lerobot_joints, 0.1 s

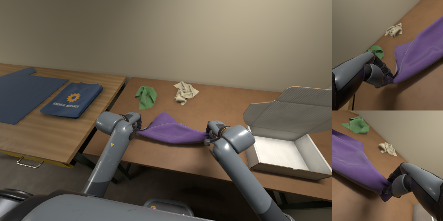R joints -5 32 -30 134 3 -76 35, 459 -156 87, 6 1 -100, 99 14 6, 0, tips 15 39 124, 24 51 125, 6 49 125, -13 48 121. L joints -14 14 -15 135 4 -79 10, 451 213 85, 5 -1 -100, -99 13 -5, 0, tips 18 -37 125, 24 -51 125, 6 -50 126, -13 -47 121. Torso joints 712. Base. Head 9 49. Camera 127 12 624, 65 10 -75, 15 -99 0
{"right_j1.pos": -5.3, "right_j2.pos": 31.9, "right_j3.pos": -30.1, "right_j4.pos": 133.9, "right_j5.pos": 2.8, "right_j6.pos": -76.5, "right_j7.pos": 34.8, "right_grip.pos": 0, "right_thumb_x.pos": 15.2, "right_thumb_y.pos": 38.9, "right_thumb_z.pos": 124.4, "right_index_x.pos": 23.8, "right_index_y.pos": 51.0, "right_index_z.pos": 125.1, "right_middle_x.pos": 5.6, "right_middle_y.pos": 49.0, "right_middle_z.pos": 125.1, "right_ring_x.pos": -12.6, "right_ring_y.pos": 47.7, "right_ring_z.pos": 121.3, "left_j1.pos": -13.8, "left_j2.pos": 13.5, "left_j3.pos": -14.6, "left_j4.pos": 134.7, "left_j5.pos": 4.3, "left_j6.pos": -78.5, "left_j7.pos": 10.2, "left_grip.pos": 0, "left_thumb_x.pos": 17.5, "left_thumb_y.pos": -36.5, "left_thumb_z.pos": 124.7, "left_index_x.pos": 23.8, "left_index_y.pos": -51.4, "left_index_z.pos": 125.1, "left_middle_x.pos": 5.6, "left_middle_y.pos": -50.5, "left_middle_z.pos": 125.8, "left_ring_x.pos": -12.6, "left_ring_y.pos": -47.2, "left_ring_z.pos": 121.4, "t1.pos": 712.2, "forward.pos": 0.0, "left.pos": 0.0, "turn_left.pos": 0.0, "pan.pos": 8.6, "tilt.pos": 48.8}

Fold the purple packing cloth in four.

{"right_j1.pos": -9.7, "right_j2.pos": 32.2, "right_j3.pos": -31.7, "right_j4.pos": 136.0, "right_j5.pos": -0.2, "right_j6.pos": -76.4, "right_j7.pos": 36.0, "right_grip.pos": 0, "right_thumb_x.pos": 20.5, "right_thumb_y.pos": 71.8, "right_thumb_z.pos": 109.3, "right_index_x.pos": 21.7, "right_index_y.pos": 31.3, "right_index_z.pos": 115.8, "right_middle_x.pos": 5.6, "right_middle_y.pos": 38.8, "right_middle_z.pos": 119.6, "right_ring_x.pos": -12.6, "right_ring_y.pos": 48.0, "right_ring_z.pos": 121.3, "left_j1.pos": -19.3, "left_j2.pos": 13.4, "left_j3.pos": -16.4, "left_j4.pos": 136.9, "left_j5.pos": 1.7, "left_j6.pos": -76.7, "left_j7.pos": 10.7, "left_grip.pos": 1, "left_thumb_x.pos": 20.6, "left_thumb_y.pos": -69.6, "left_thumb_z.pos": 109.8, "left_index_x.pos": 22.8, "left_index_y.pos": -33.6, "left_index_z.pos": 117.0, "left_middle_x.pos": 5.6, "left_middle_y.pos": -39.9, "left_middle_z.pos": 120.3, "left_ring_x.pos": -12.1, "left_ring_y.pos": -47.2, "left_ring_z.pos": 121.4, "t1.pos": 712.2, "forward.pos": 0.0, "left.pos": 0.0, "turn_left.pos": 0.0, "pan.pos": 8.7, "tilt.pos": 48.8}
